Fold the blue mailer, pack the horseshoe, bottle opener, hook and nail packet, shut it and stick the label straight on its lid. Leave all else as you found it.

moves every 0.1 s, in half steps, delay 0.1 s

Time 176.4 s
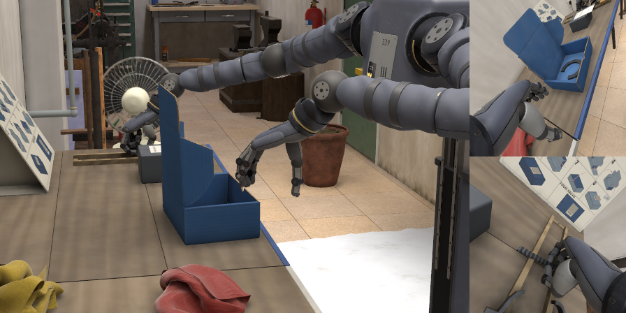C514 R429642794500600500402500482000t517537605i519556607m507544567r490540559l479540554e528574789 L517607602492600504587509452079t515500624i521406625m504406626r487405622l473406607e603564537

R500486500
R500464500
R500438500500498500500m500501498r500501498l500501499e508466519
R506418494500494500500
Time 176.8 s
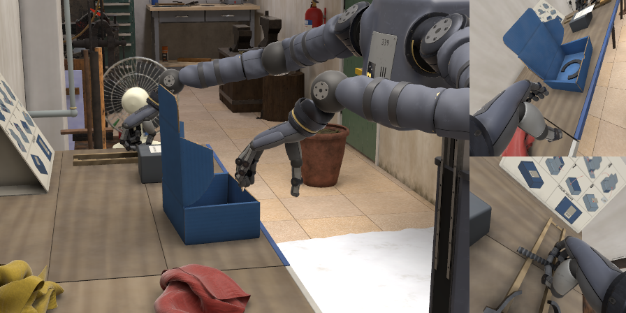C514 R429639794500600500402500482000t517537605i519556608m507544564r490541558l479541552e529572790 L517608602492600504587509452079t515500624i521406625m504406626r487405622l473406607e603564537

R516410477500492500500
R527422461500492500500r499502499
R534448446500492500500
R543470434499492498500
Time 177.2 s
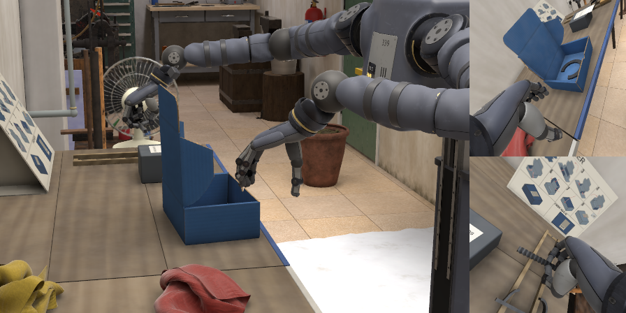C514 R433620788500600501403500476000t517537605i519556608m507545563r490542556l478542551e534563796 L517607602492600504587509452079t515500624i521406625m504406626r487405622l473406607e603564537

R550482419499492498500
R556486411498492501500
R559486404498492501500
R559490404499490498500
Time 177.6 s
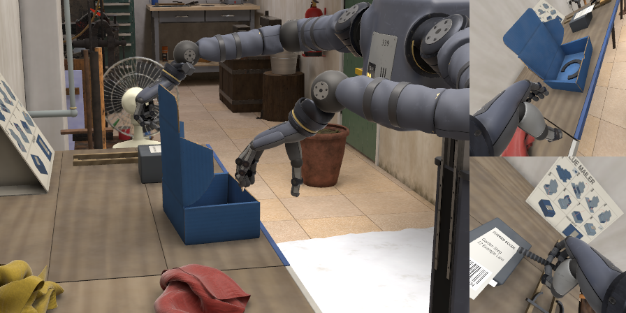C514 R444616770499600500404499471000t517537605i519556608m507545563r490543556l478542551e541558801 L517607602492600504587509452079t515500624i521406625m504406626r487405622l473406607e603564537

R556492406499490498500
R554496407499492498500
R554498407499492498500t505524483
R555498404500492500500
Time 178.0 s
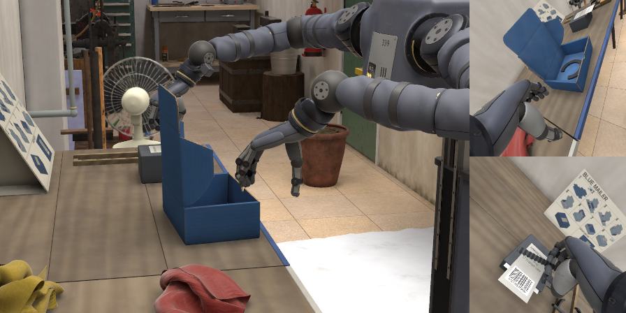C514 R456615750500600500407500465000t517537605i519556608m507545563r490543556l478542551e544556803 L517607602492600504587509452079t515500624i521406625m504406626r487405622l473406607e603564537

R555498404500492500500
R555500404500492500500
R555500404499492498500e473518484
R555500404499492498500e468524480
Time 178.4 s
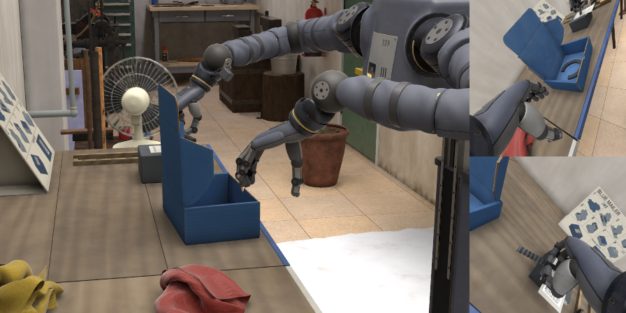C514 R467615729500600500409500459000t517537605i519556608m507545563r490543556l478542551e542559801 L517607602492600504587509452079t515500624i521406625m504406626r487405622l473406607e603564537

R555498404500490500500e464534474
R556500403500490500500e460548464
R555500404499492498500e454550456
R550500405499492498500
